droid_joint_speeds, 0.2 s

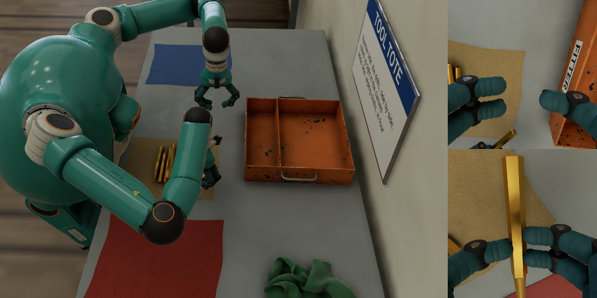R joints 81 54 -61 125 81 -96 122, 377 -116 52, 0 -1 -100, 82 -58 0, 8, tips 0 -17 130, 12 9 131, -12 8 131. L joints 98 55 -61 116 -84 98 89, 410 100 153, 0 0 -100, 100 9 0, 28, tips 0 24 130, 12 -22 131, -12 -22 131. Torso joints 441. Base. Camera 483 -935 1022, -4 70 -71, 100 5 0

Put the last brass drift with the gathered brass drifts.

[0.10, -0.29, -0.11, 0.19, -0.01, -0.10, -0.08, 1.00, 0.000, 0.000, 0.000, 0.000, 0.000, 0.000, 0.000, 0.000, 0.000, 0.00, 0.00, 0.00, 0.00, 0.00, 0.00, 0.00, 0.77, 0.000, 0.000, 0.000, 0.000, 0.000, 0.000, 0.000, 0.000, 0.000, 0.000, 0.000, 0.000, 0.00]
